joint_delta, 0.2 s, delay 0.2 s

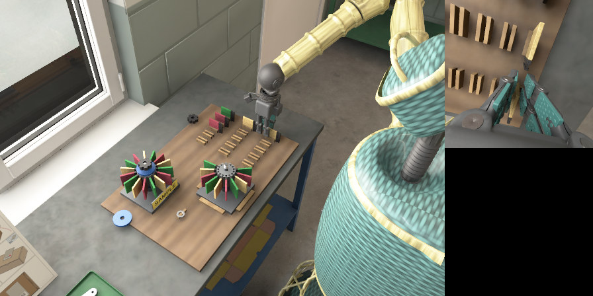R joints 140 51 34 132 -76 -62 61, 544 -250 49, 1 0 -100, 2 -100 0, 15. Torso joints 448. Camera 59 681 1046, 40 -56 -73, -81 -59 0

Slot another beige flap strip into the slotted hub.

R498499499500499502501485
